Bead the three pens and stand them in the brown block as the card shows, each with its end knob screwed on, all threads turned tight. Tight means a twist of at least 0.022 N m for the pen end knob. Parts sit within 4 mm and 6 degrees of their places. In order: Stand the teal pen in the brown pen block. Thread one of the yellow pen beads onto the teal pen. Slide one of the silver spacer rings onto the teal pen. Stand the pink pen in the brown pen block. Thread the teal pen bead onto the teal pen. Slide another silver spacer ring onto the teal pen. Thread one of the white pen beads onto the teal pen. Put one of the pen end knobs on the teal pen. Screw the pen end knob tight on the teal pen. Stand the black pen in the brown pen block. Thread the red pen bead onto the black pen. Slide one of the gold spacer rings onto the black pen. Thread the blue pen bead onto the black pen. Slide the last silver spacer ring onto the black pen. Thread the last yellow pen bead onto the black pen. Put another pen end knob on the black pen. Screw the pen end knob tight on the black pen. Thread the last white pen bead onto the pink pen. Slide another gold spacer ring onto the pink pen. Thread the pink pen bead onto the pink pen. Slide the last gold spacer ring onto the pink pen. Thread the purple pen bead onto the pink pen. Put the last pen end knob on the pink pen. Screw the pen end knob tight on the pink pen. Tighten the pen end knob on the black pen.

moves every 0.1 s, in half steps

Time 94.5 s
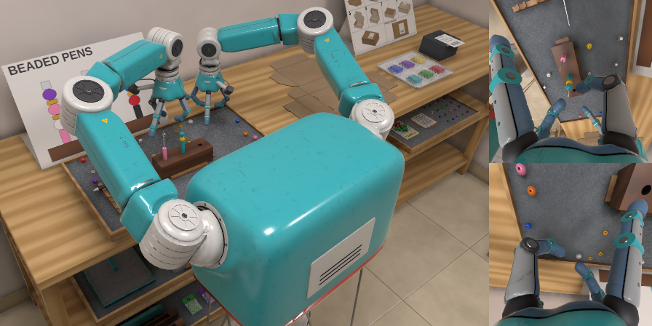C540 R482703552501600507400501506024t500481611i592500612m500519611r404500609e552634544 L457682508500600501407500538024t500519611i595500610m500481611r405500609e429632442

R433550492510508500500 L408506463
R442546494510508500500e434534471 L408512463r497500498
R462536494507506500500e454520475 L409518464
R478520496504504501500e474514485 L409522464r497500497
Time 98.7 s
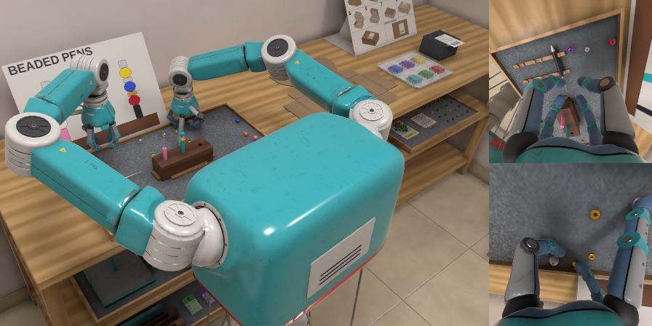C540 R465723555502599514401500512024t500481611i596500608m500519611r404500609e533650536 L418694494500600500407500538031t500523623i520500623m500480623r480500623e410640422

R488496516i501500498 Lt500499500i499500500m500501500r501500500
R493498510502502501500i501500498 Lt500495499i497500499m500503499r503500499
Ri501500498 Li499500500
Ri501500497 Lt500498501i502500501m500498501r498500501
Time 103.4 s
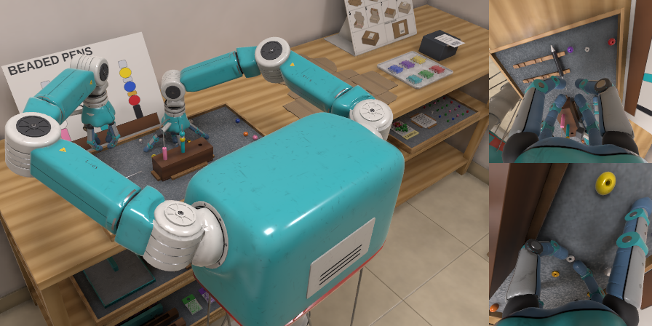C540 R460727534500600500461500592015t500486611i595500610m500515611r404500609e529649532 L418694494500600500407500538024t500519623i518500623m500482623r482500623e410640422

Rt500504500m500496500
Rt500504500m500496500
Rt500501500m500499500
Rt500501499i501500499m500497498r501500500
Rt500502498i498500502m500496497r503500503
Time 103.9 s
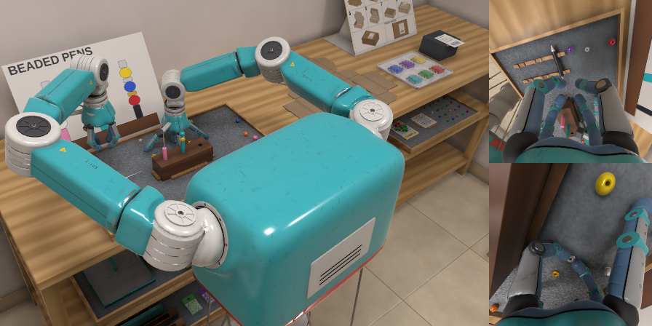C540 R460727534500600500461500592009t500490611i595500610m500512611r404500609e529649532 L418694494500600500407500538024t500519623i518500623m500482623r482500623e410640422

Rt500503498i496500503m500495497r505500504
Ri496500503r504500503
Ri496500503
Ri495500504r504500503
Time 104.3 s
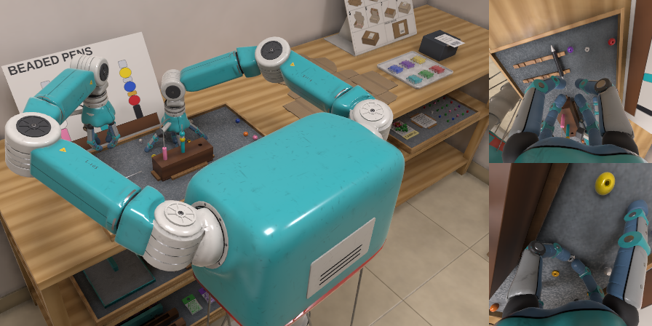C540 R460727534500600500461500592008t500490611i592500612m500511611r409500613e529649532 L418694494500600500407500538024t500519623i518500623m500482623r482500623e410640422

Ri495500504r505500504
hold
R501482498i497500502r504500503
R501448498r501500501
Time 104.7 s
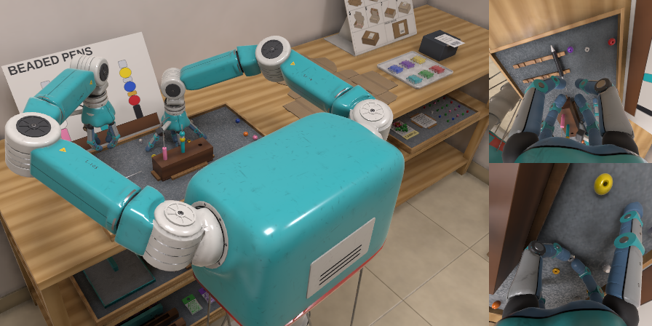C540 R460724534500600500461500592007t500490611i588500615m500511611r413500616e529649532 L418694494500600500407500538024t500519623i518500623m500482623r482500623e410640422

R502418494
R506400489i498500501r499500499e512442497 L502496497
R505404486500490500500i497500502e512444494
R506420485500476500500e506458495
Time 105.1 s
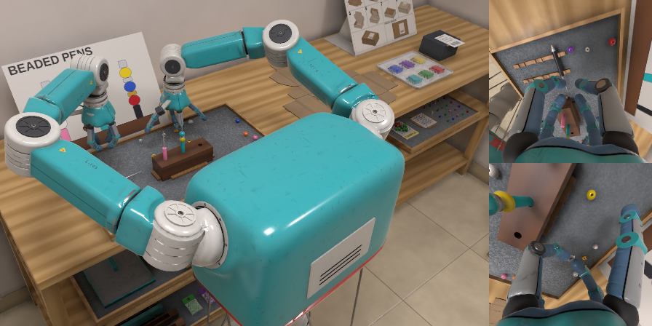C540 R460706532500600500458500591007t500490611i587500616m500511611r412500615e532637532 L418693494500600500407500538024t500519623i518500623m500482623r482500623e410640422

R506434482500468500500i497500502r501500501e508468496
R507440480500464500500r503500502e507474498
R507440478500464500500e508474496
R508444476498464499500r500500499e508474493
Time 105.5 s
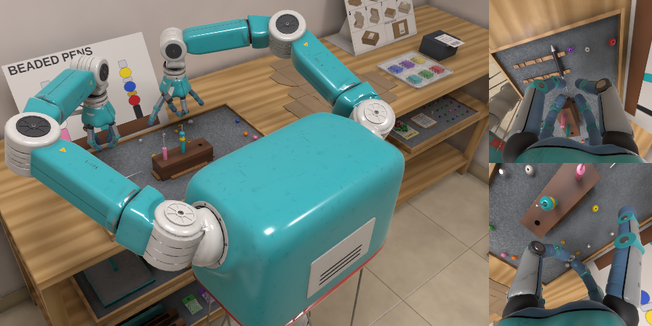C540 R462692527499600500434500575007t500490611i584500618m500511611r415500617e534630531 L418694494500600500407500538024t500519623i518500623m500482623r482500623e410640422

R509446472498464499500r500500499
R510448467500464500500i499500500r501500501
R513458460500464500500m500496498r503500502
R516472452500464500500
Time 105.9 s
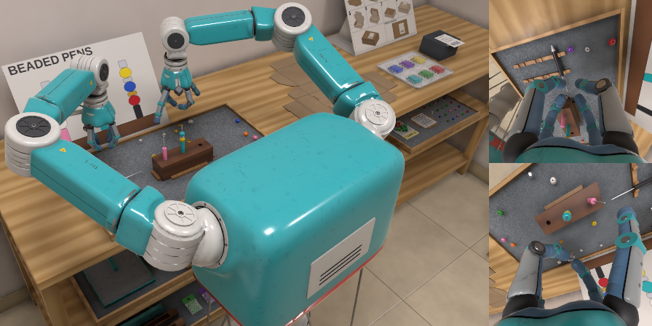C540 R464682520500600500416500554007t500490611i583500618m500511611r416500617e536625530 L418694494500600500407500538024t500519623i518500623m500482623r482500623e410640422

R515490456500470500500r501500500
R511506468500476500500r501500500
R507512480498484499500
R504508488498492499500
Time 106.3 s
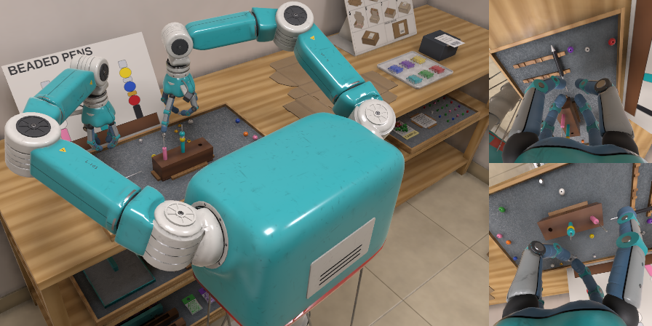C540 R466684514500600499408500540007t500490611i583500618m500511611r417500618e537625530 L418694494500600500407500538024t500519623i518500623m500482623r482500623e410640422

R502504494500496500500
hold
hold
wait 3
R501498496
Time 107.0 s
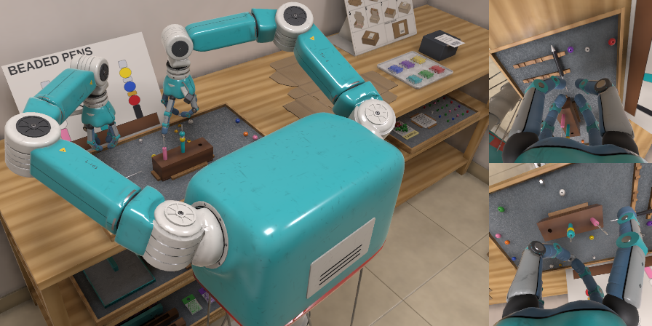C540 R466684513500600499408500539007t500490611i583500618m500511611r418500618e537625531 L418694494500600500407500538024t500519623i518500623m500482623r482500623e410640422

R503502492
R504504491
R506506492
R504506491
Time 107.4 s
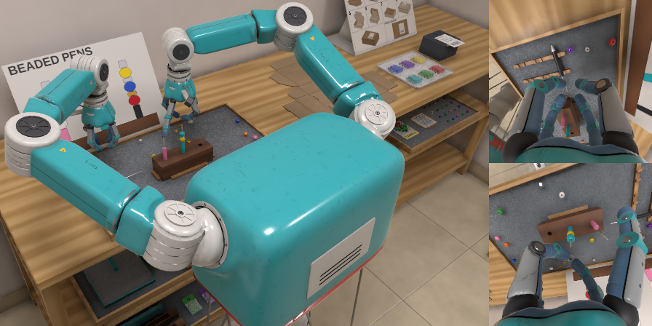C540 R467686512500600500408500539007t500490611i583500618m500511611r418500618e537625531 L418694494500600500407500538024t500519623i518500623m500482623r482500623e410640422

R504504491
R504504491
R504504491
R503506492
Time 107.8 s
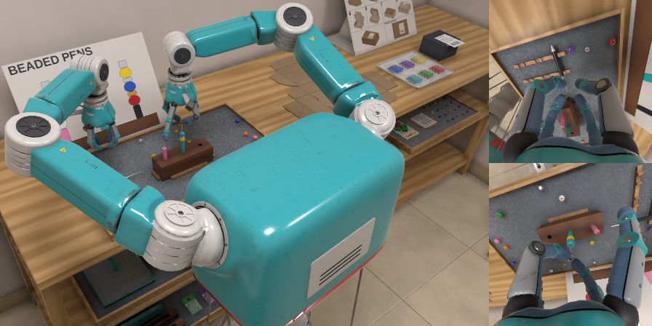C540 R467687510500600500408500539007t500490611i583500618m500511611r418500618e537626531 L418694494500600500407500538024t500519623i518500623m500482623r482500623e410640422

R502508497
R501508498e500496497
R501508498e498500499
R501508498e499504502
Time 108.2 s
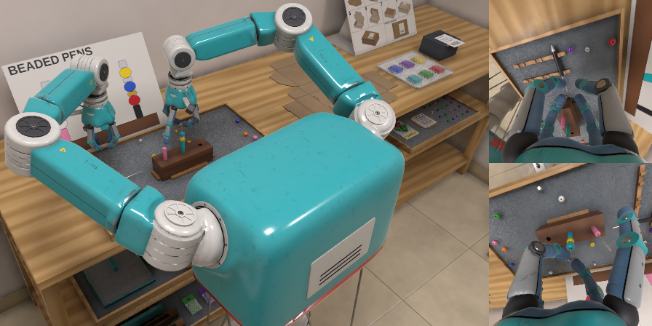C540 R468690510500600500408500539007t500490611i583500618m500511611r418500618e537626531 L418694494500600500407500538024t500519623i518500623m500482623r482500623e410640422

R503508500
R503508500
R501508498
R500508500
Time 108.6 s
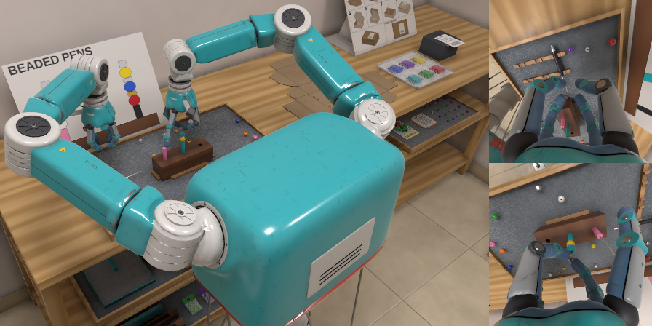C540 R468692510500600499408500539007t500490611i583500618m500511611r418500618e537627531 L418694494500600500407500538024t500519623i518500623m500482623r482500623e410640422

R500510500
R503510500
R503508500
R501504498
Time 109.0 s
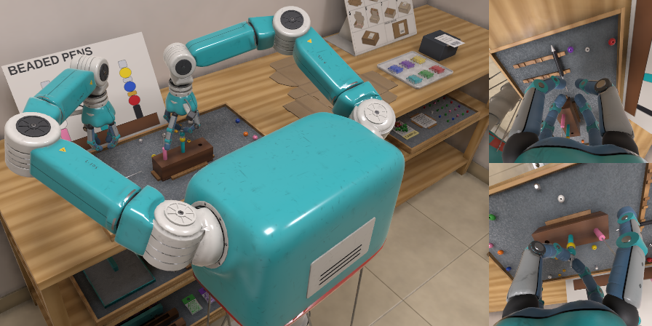C540 R468695510500600499408500539007t500490611i583500618m500511611r418500618e536628532 L418694494500600500407500538024t500519623i518500623m500482623r482500623e410640422

R501500498
hold
hold
Rt500502499m500497498
Rt500501499m500499499
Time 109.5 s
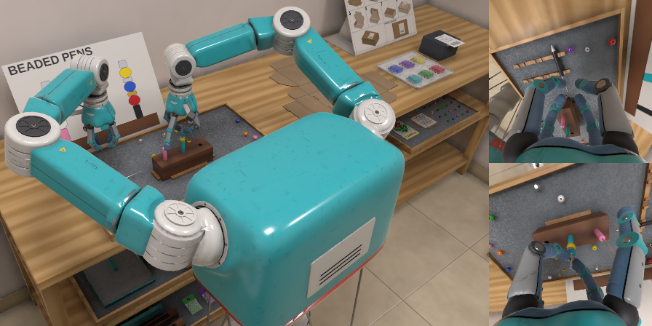C540 R468695510500600499408500539007t500490611i583500618m500511611r418500618e536628532 L418694494500600500407500538024t500519623i518500623m500482623r482500623e410640422

R501494498t500499500m500501500
R501492498t500498500m500502500
R501488498t500496500m500504500
R501480498t500492500i505500497m500507500r494500497
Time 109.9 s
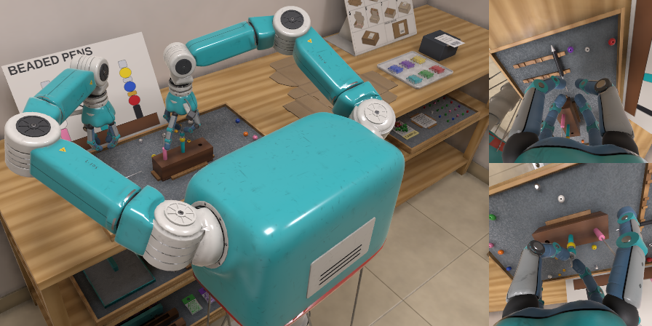C540 R468694510500600500408500539011t500489611i583500618m500513611r418500618e536628532 L418694494500600500407500538024t500519623i518500623m500482623r482500623e410640422

R501454498i508500495r492500495
R502432501502502501500i511500493r491500493
R513442512502514501500r492500494
R525466524500528500500i506500495r493500495e528476506
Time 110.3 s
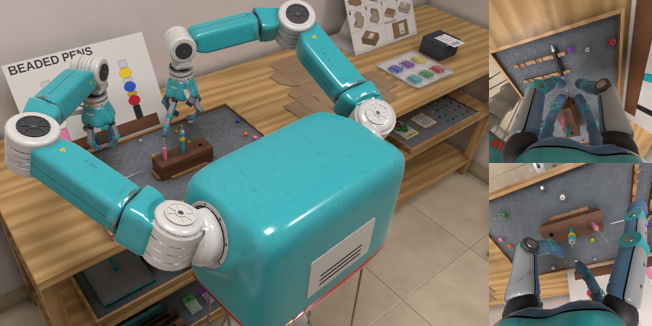C540 R469683511499600500410499543023t500482611i593500611m500518611r409500612e539623531 L418694494500600500407500538024t500519623i518500623m500482623r482500623e410640422

R530482533500536500500
R531488536500536500500i502500498
R529496537500536500500r499500499
R528502539500536500500
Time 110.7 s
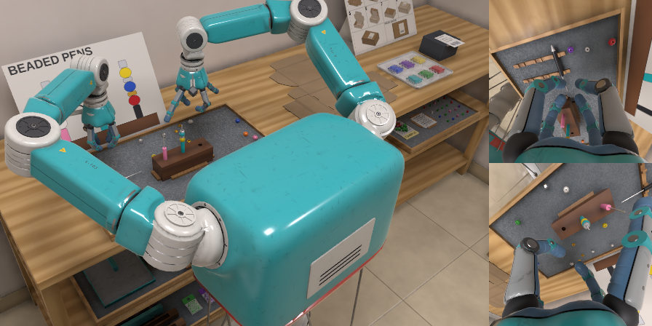C540 R475681519499600500424500565024t500482611i596500609m500518611r405500610e546620534 L418693494500600500407500538024t500519623i518500623m500482623r482500623e410640422

R524510538500536500500
R521514538500538500500
R517520538501538498500e516502509
R515524536501536498500e511504508
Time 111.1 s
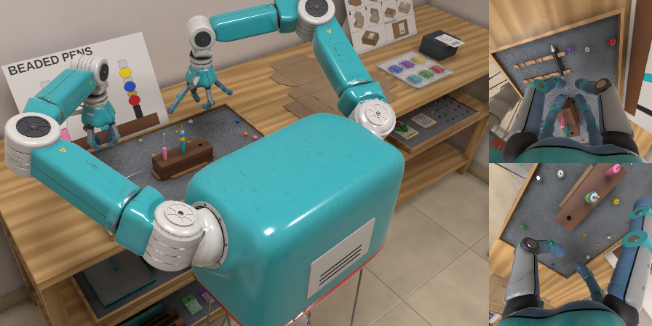C540 R480685528500600500446500584024t500482611i596500609m500518611r405500610e551621537 L418694494500600500407500538024t500519623i518500623m500482623r482500623e410640422

R511526536500536500500e510508510
R508528536500536500500
R505530534502536501500
R501532531502536501500
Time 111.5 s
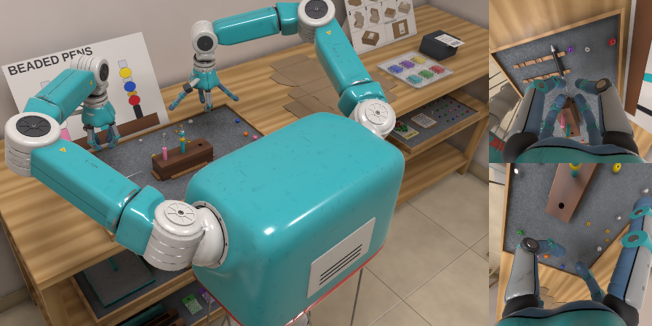C540 R481691536500600500471500596024t500482611i596500609m500518611r405500610e553623539 L418694494500600500407500538024t500519623i518500623m500482623r482500623e410640422

R499532532500536500500
R497532530500536500500
R494534531502536501500
R493532530502536501500
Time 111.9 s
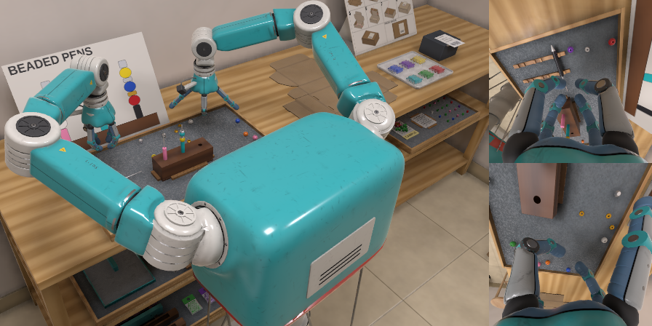C540 R480698543500600500495500600024t500482611i596500609m500518611r405500610e551628541 L418694494500600500407500538024t500519623i518500623m500482623r482500623e410640422

R490532530500536500500
R487532530500536500500e478520496
R487532530502536501500
R487528528502536501500
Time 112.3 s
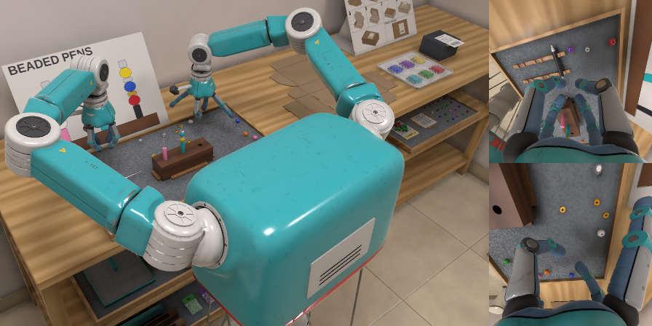C540 R478706550500600500523500597024t500482611i596500609m500518611r405500610e547633541 L418694494500600500407500538024t500519623i518500623m500482623r482500623e410640422

R483528530502536501500
R480528530500536500500
R478526529500536500500
R478526529502536501500
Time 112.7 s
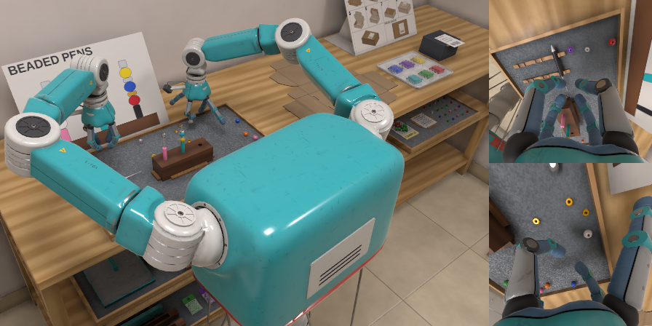C540 R473714557500600500552500585024t500482611i596500609m500518611r405500610e541640540 L418694494500600500407500538024t500519623i518500623m500482623r482500623e410640422

R480520527502532501500
R482514521502526501500
R486510515500518500500
R491504508500512500500
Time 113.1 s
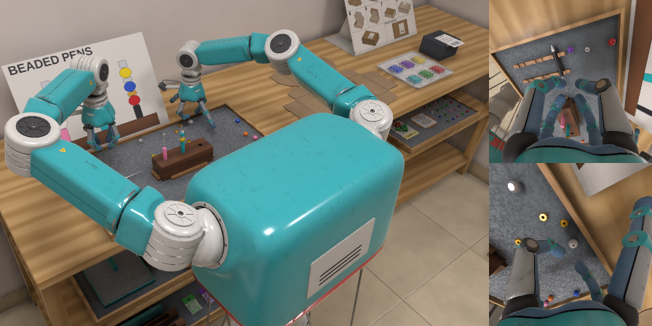C540 R469718562500600500568500573024t500482611i596500609m500518611r405500610e535647537 L418694494500600500407500538024t500519623i518500623m500482623r482500623e410640422

R498500503
hold
hold
hold
hold
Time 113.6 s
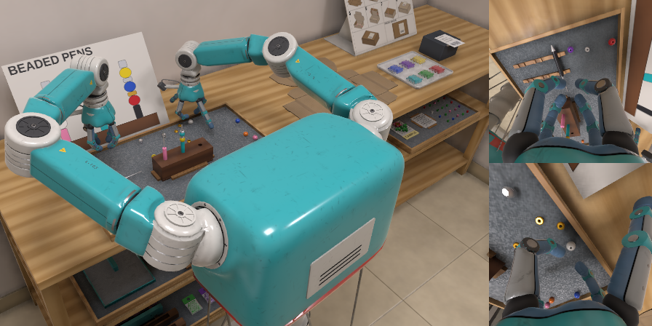C540 R468719563500600500570500571024t500482611i596500609m500518611r405500610e534648537 L418694494500600500407500538024t500519623i518500623m500482623r482500623e410640422

R499510502500502500500
R497524500
R497530500
R499526502
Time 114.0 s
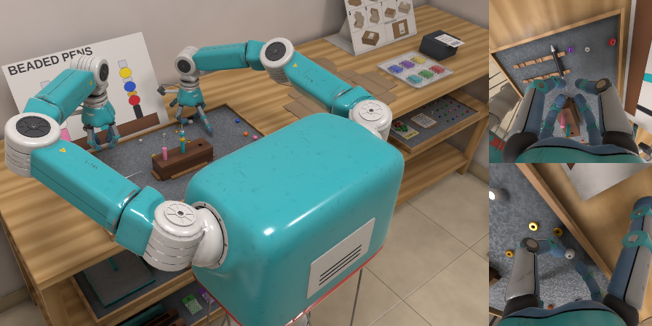C540 R468724564500600500571500571024t500482611i596500609m500518611r405500610e533651536 L418694494500600500407500538024t500519623i518500623m500482623r482500623e410640422

R501518498
R501510498
R501504498
R501500498
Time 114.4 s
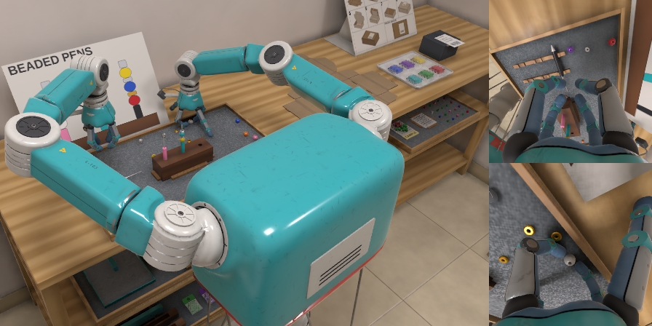C540 R468727563500600500571500571024t500482611i596500609m500518611r405500610e533654536 L418694494500600500407500538024t500519623i518500623m500482623r482500623e410640422

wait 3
R500498500
hold
R501498498
hold
hold
Rt500504500m500495500
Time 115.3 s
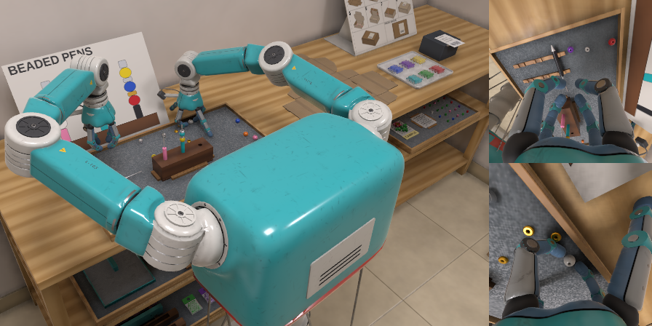C540 R468727564500600500571500571023t500482611i596500609m500518611r405500610e532654536 L418694494500600500407500538024t500519623i518500623m500482623r482500623e410640422

hold
Rt500504500
Rt500504500m500495500
R501498498m500495500
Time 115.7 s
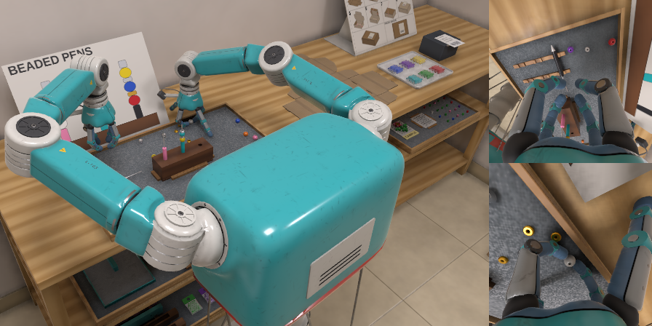C540 R468727564500600500571500571013t500487611i596500609m500513611r405500610e532654536 L418694494500600500407500538024t500519623i518500623m500482623r482500623e410640422

Rm500498500
Rt500500499i499500501m500498498r500500499
Ri496500504m500498498r502500501
R501490498t500502499i495500504m500496498r503500502e495490496
R501476498i495500504
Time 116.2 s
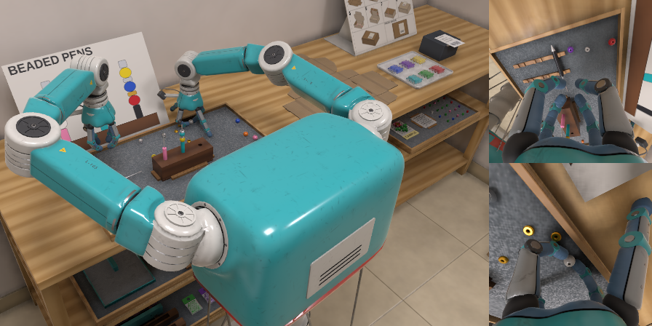C540 R468726564500600500571500571013t500486610i593500611m500512611r409500613e532653536 L418694494500600500407500538024t500519623i518500623m500482623r482500623e410640422

R500452493r501500500
R501426486i496500503
R503410470
R503410450
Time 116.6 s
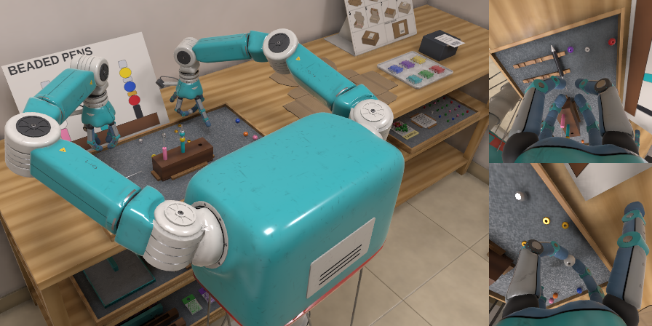C540 R468713560500600500571500571012t500487611i589500615m500512611r413500616e535643536 L418694494500600500407500538024t500519623i518500623m500482623r482500623e410640422

R503422442501490498500
R501440446500476500500e512450491
R501452448500466500500e510458490
R504458445498462499500
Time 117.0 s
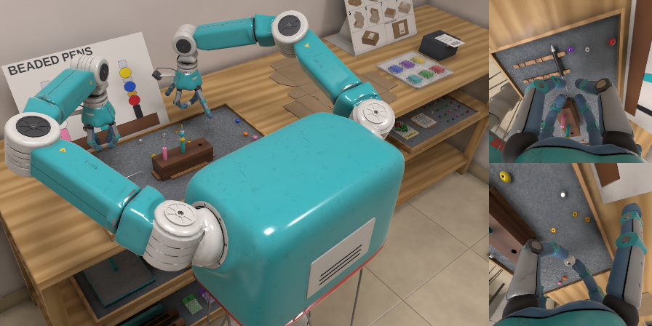C540 R468699548500600501558499581012t500487611i588500615m500512611r413500616e538631535 L418694494500600500407500538024t500519623i518500623m500482623r482500623e410640422

R503460442498464499500
R503462442500464500500
R502466441500464500500
R501468438498464499500
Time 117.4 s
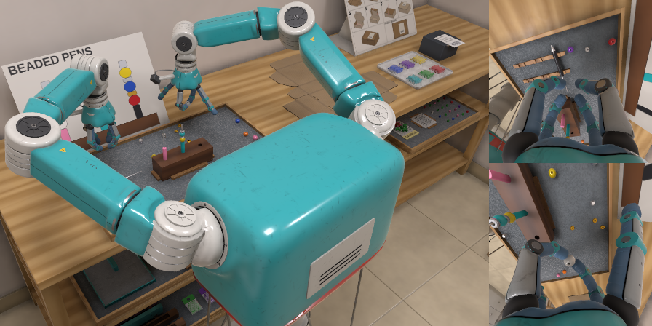C540 R468691536500600501534499594012t500487611i587500615m500512611r413500616e540625533 L418694494500600500407500538024t500519623i518500623m500482623r482500623e410640422

R501470438498462499500
R503472437500462500500e498478486
R504476435500464500500e496478485
R502480434500466500500e495484486
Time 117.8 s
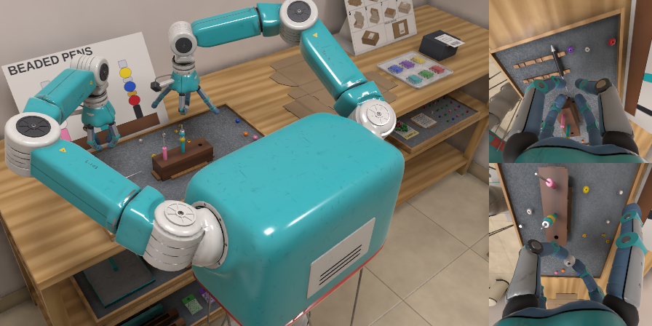C540 R469686522500600501506499600012t500487611i587500615m500512611r413500616e540620530 L418693494500600500407500538024t500519623i518500623m500482623r482500623e410640422

R503490447498470499500e493492490
R502498461498478499500
R502500477499488502500
R501502488499494502500
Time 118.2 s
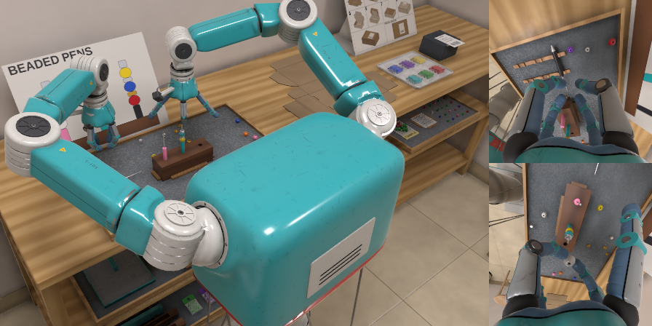C540 R469685513500600500489500599012t500487611i587500615m500512611r413500616e539619528 L418694494500600500407500538024t500519623i518500623m500482623r482500623e410640422

R501500496500496500500
R500500500
hold
hold
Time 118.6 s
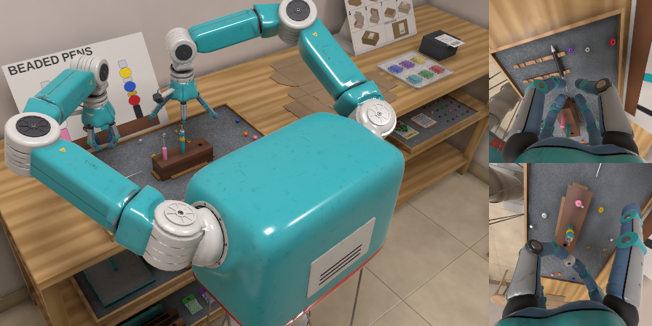C540 R469686513500600500487500599012t500487611i587500615m500512611r413500616e539619528 L418694494500600500407500538024t500519623i518500623m500482623r482500623e410640422

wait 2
R501498496
R498500493
R497502490
R497504490
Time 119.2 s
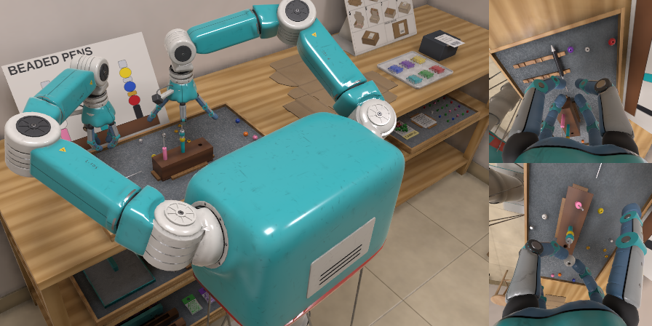C540 R468686512500600500487500599012t500487611i587500615m500512611r413500616e538620528 L418694494500600500407500538024t500519623i518500623m500482623r482500623e410640422

R497504490
R496504492
R496504492499500502500
R498506496
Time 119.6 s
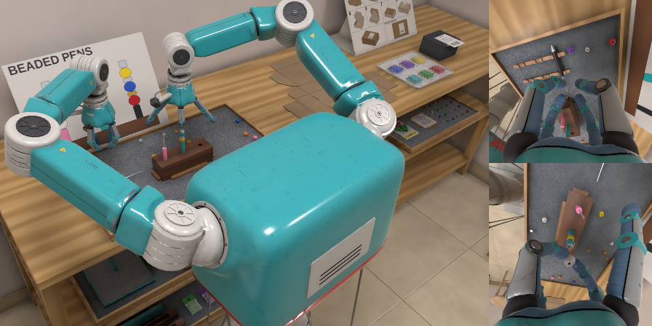C540 R467688510500600500487500599012t500487611i587500615m500512611r413500616e537620528 L418694494500600500407500538024t500519623i518500623m500482623r482500623e410640422

R501508498
R503510500
R503510500
R500508500
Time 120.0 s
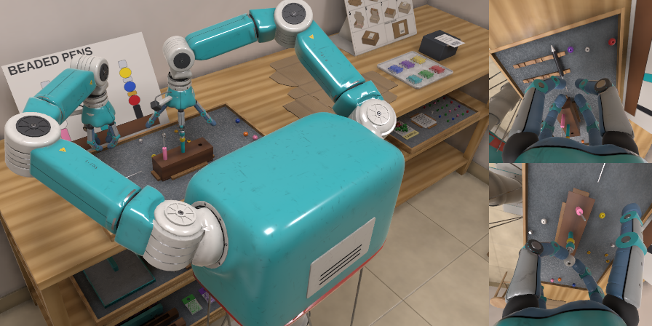C540 R467691510500600500487500599012t500487611i587500615m500512611r413500616e536622528 L418694494500600500407500538024t500519623i518500623m500482623r482500623e410640422

R500508500
R502508501t500503498i499500500m500498499
R503508500
R501508498
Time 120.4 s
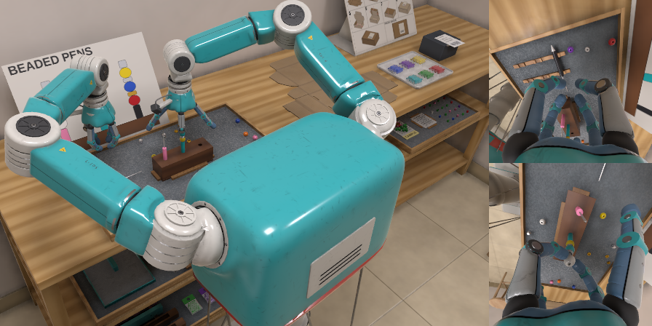C540 R467693511500600500487500599012t500487611i586500616m500513611r413500616e536623529 L418694494500600500407500538024t500519623i518500623m500482623r482500623e410640422

R501506498
hold
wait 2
Rt500501499m500498499r498500499
R500494500t500499500m500499500r499500500
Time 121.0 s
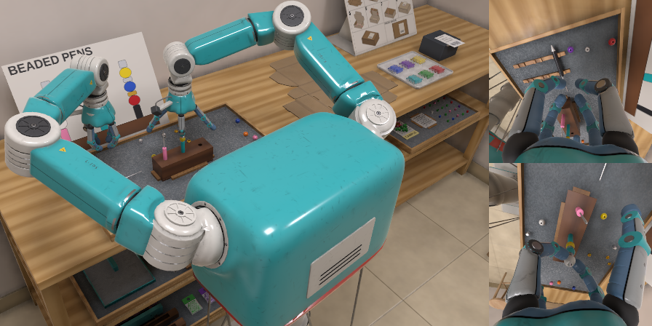C540 R467694511500600500487500599012t500488611i586500616m500513611r413500616e536623529 L418694494500600500407500538024t500519623i518500623m500482623r482500623e410640422

Rt500498500m500502500
R501492498t500497500m500503500
R501490498t500496500m500505500
R501482498t500496500m500505500 L503498502
